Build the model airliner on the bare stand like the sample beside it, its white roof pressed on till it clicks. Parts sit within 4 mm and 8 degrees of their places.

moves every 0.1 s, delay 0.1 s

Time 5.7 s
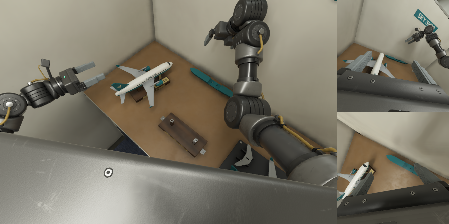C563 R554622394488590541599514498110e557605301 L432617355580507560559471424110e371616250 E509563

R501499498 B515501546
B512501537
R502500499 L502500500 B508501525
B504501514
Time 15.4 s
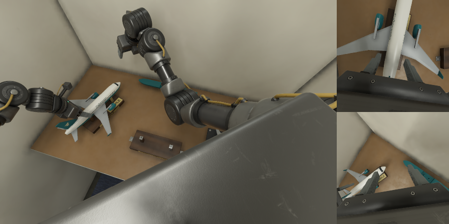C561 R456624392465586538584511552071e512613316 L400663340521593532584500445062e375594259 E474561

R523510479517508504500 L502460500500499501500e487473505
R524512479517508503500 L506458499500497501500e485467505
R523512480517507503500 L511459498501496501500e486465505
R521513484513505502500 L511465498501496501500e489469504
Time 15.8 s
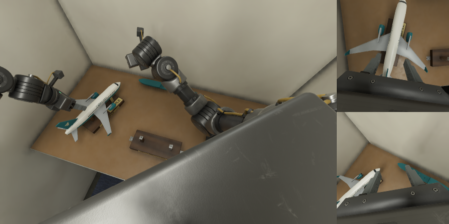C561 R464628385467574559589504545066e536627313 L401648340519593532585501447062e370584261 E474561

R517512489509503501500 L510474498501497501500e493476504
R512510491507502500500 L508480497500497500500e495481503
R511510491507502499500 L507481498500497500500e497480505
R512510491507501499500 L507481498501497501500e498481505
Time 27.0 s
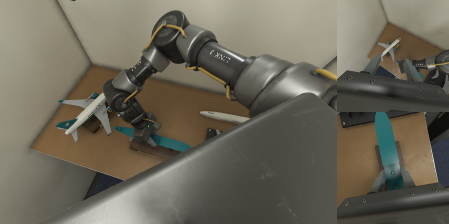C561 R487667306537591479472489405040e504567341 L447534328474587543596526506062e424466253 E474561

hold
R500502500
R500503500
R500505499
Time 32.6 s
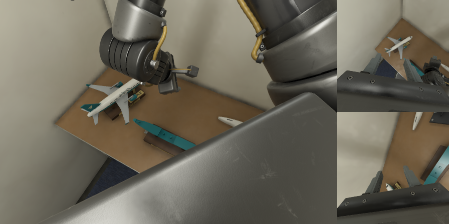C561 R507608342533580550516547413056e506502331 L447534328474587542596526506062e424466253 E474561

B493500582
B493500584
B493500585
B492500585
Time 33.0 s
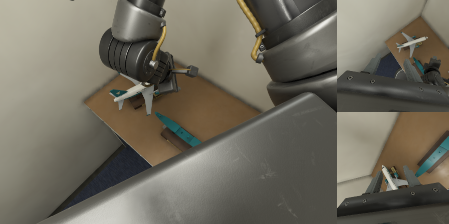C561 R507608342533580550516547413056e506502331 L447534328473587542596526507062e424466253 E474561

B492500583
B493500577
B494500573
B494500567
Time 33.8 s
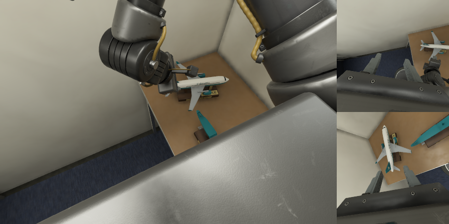C561 R507608342533580550516547413056e507502331 L447534328474587542596526507062e424466253 E474561

B498501519
L502500501 B499501509
R502500501 L502500502500501500500 B504501507
B515501517
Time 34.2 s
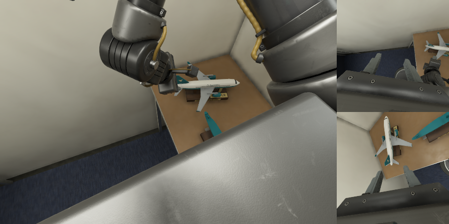C561 R507608342533580550516547413056e506502331 L447534328474587542596526507062e424466253 E474561

R499500501 L499500501500500500500 B528501531
B539502538
L491504506 B548502548
R495502505 B554502558
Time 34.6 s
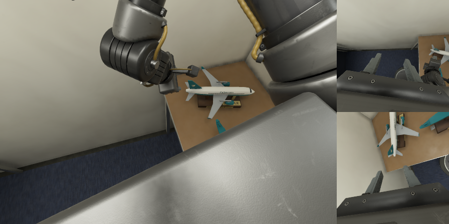C561 R507608342533580550516548413056e505502332 L447533328473586543596527507062e422466255 E474561

R497501502 B558503564
B558503568
B557503567
B551502560
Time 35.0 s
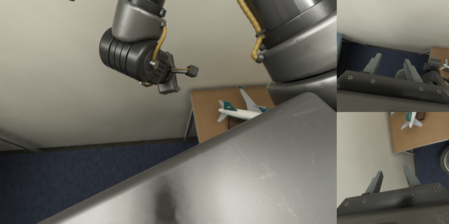C561 R506608342533581549516547413056e506502330 L447534328473587542596526506062e423466252 E474561

B546502554
B536501542
R503499498 B525500529
B512500514
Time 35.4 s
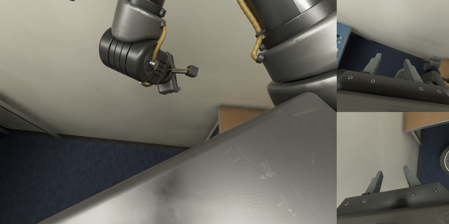C561 R507608341533580549516547413056e508502330 L447534328474587542596526506062e425466252 E474561

R506498496 L507497495 B503500503
B500500497
B500500492
B502500487
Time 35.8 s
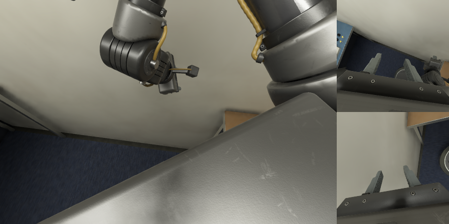C561 R507608342533580549516547413056e507502331 L447534328474587542596526506062e424466253 E474561

B503499480
B505499474
R501501501 L501500502 B505499469
B506499464
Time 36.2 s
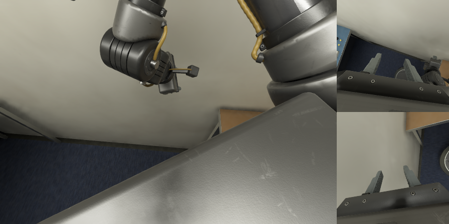C561 R507608342533580550516547413056e508502331 L447534328474587543596526506062e424466255 E474561

B506499459
R502499499 B507499455
B508499451
B509499447
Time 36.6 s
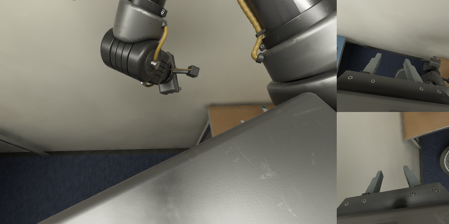C561 R507608342533580550516547413056e508502332 L447533328474587543596526506062e424466255 E474561

B510499442
B510499439
L503500500 B511499434
B511499432
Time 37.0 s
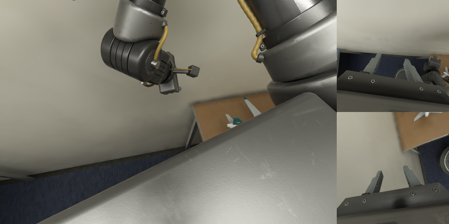C561 R508608342533580550516547413056e507502331 L447534328474587542596526506062e425466253 E474561

B512499428
B512499426
R500500500 B512499422
B513499421
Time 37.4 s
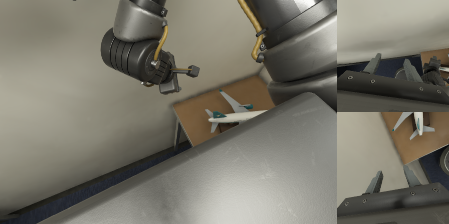C561 R507608342533580550516547413056e507502331 L448534328474587542596526506062e424466254 E474561

R502500499500501500500 B513499419
B514498416
R501500500 B513498415
B514498414
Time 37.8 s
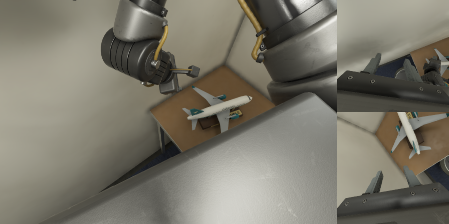C561 R508608342533580549515547413056e510502332 L448534328474587542596526506062e425466257 E474561

B514498414
B514498414
B514498413
B514498414
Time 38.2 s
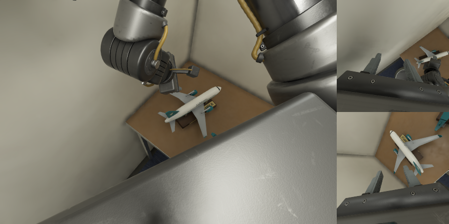C561 R508608342533580549515547413056e507502331 L448534328474587542596526506062e424466253 E474561

B514498414
B514498415
B513498416
B513498416
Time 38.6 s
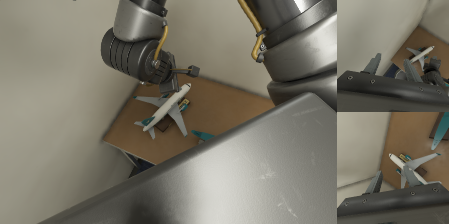C561 R508608342533580549515547413056e507502331 L448534328474587542596526506062e424466253 E474561

B513498418
B513498421
B512498423
B511498426
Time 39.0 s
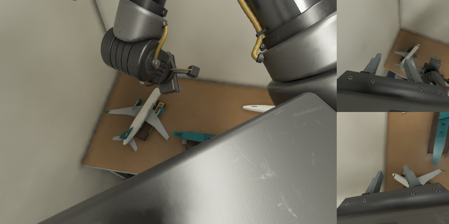C561 R508608342533580549515547413056e507502331 L448534328474587542596526506062e424466253 E474561

B511498429
B511498431
B510498434
B509498438
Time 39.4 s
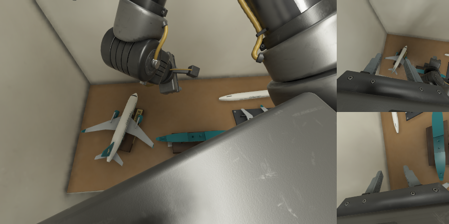C561 R508608342533580549515547413056e507502331 L448534328474587542596526506062e424466253 E474561

B509498441
B508498445
B507498450
R499499499 B507498453
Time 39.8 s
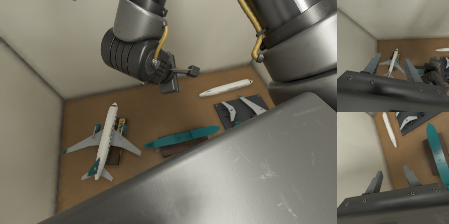C561 R508608342533580549515547413056e509502331 L448534328474587542596526506062e425466255 E474561

L499499499 B506498458
B506498462
B505498468
B504498472
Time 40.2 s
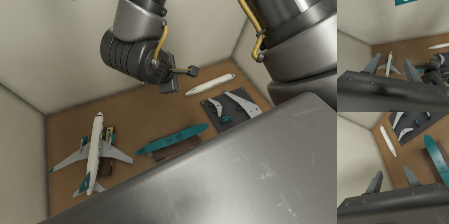C561 R507608342533580549515547413056e508502331 L447533328474587542596526506062e424466255 E474561

R499500500500499500500 B503498477
B502498481
L500500498 B501498486
R499500499 L499500498 B500498491
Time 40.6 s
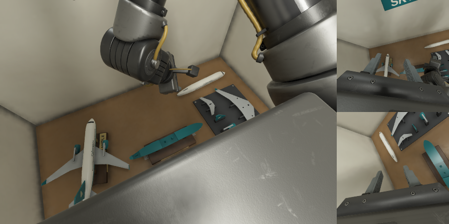C561 R507608342533580549516547413056e507502331 L447533328474587542596526506062e424466254 E474561

hold
hold
hold
hold
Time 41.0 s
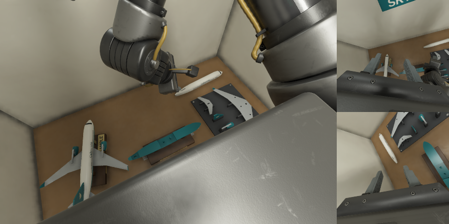C561 R507608342533580550516547413056e507502331 L447534328474587542596526506062e424466253 E474561

R501500500
hold
hold
hold
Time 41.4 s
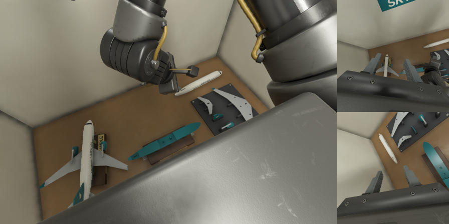C561 R507608342533580550516547413056e507502331 L447534328474587542596526506062e424466253 E474561

R505504503499502501500 B500500500
R513509508498505502540
R524518515496510503540
R533525520494513505539
